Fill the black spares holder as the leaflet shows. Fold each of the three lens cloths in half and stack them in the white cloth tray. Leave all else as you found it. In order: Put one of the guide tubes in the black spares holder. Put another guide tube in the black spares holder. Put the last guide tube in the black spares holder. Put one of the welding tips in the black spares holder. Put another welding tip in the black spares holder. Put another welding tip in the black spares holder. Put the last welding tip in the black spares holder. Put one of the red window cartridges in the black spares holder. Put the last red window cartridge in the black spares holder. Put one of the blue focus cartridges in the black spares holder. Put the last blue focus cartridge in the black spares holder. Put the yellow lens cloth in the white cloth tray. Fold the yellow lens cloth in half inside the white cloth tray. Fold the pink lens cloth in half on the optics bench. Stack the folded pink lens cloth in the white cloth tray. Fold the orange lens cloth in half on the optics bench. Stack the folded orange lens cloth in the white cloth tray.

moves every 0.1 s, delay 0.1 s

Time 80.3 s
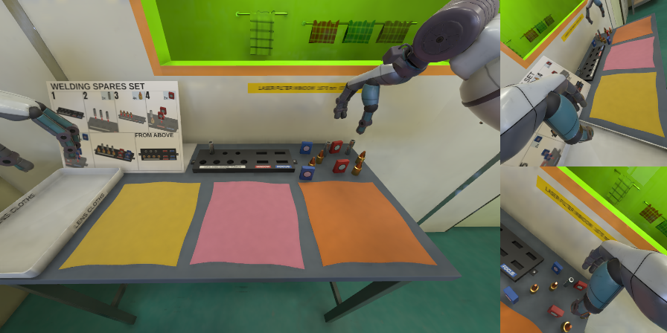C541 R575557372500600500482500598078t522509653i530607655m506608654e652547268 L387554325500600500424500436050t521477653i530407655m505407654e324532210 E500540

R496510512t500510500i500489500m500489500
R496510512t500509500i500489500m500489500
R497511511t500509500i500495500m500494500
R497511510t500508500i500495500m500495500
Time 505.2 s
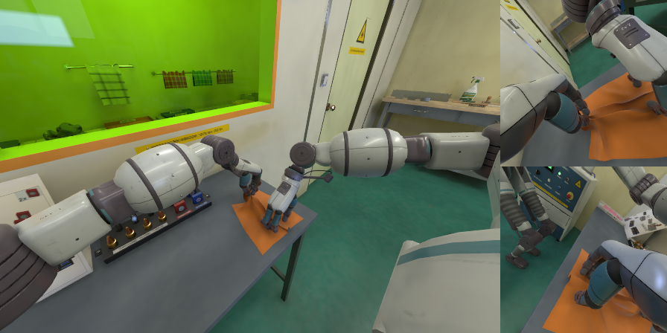C533 R524622349500600500425499434041t521527653i530588655m506589654e640539326 L499610380500600500425500434000t521451652i530433654m506434653e405562277 E458532

Rt501488499i500513499m500509500
Rt501482499i500518499m500511500
R500502500t501481499i500518499m500513500
Rt500485499i500514499m500513500
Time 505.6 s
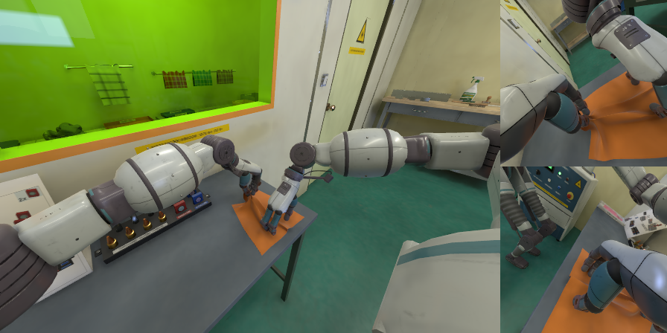C533 R524622349500600500425499434070t522512652i530606654m506599654e640539326 L499610380500600500425500434000t521451652i530433654m506434653e405562277 E458532

R500502500t500491500i500503501m499512501
Rt499500501i500497501m500504501
Rt499508501i500492501m500498501
R499503499t500513501i500491501m500496501
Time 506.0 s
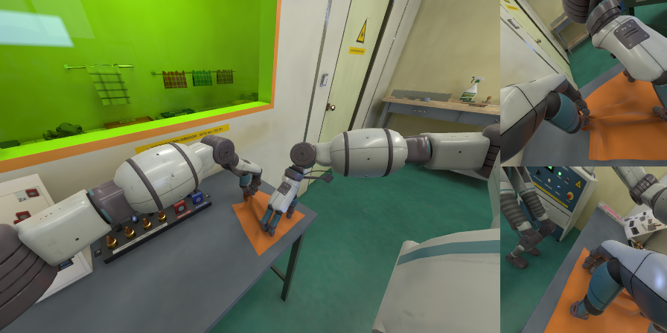C533 R524622349499600499425499434081t522505653i530609654m506604654e640539326 L499610380500600500425500434000t521451652i530433654m506434653e405562277 E458532

Rt500512500m500496500
R500503500i500494500m500497500
Rm500497500
hold
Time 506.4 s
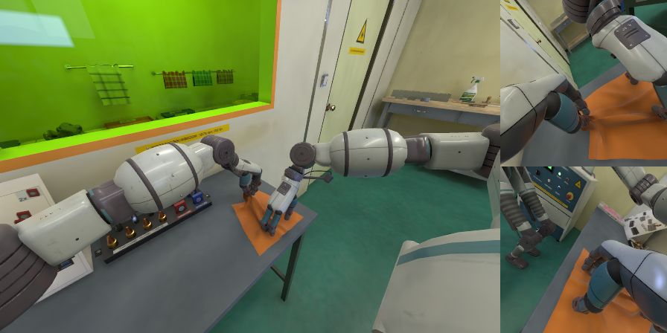C532 R524622349499600499425499434067t521514653i530605655m506600654e640539326 L499610380500600500425500434000t521451652i530433654m506434653e405562277 E458532

Rt500502500m500498500
hold
Rt500501500
hold
Rt500501500
Ri500497500
Rt500500501
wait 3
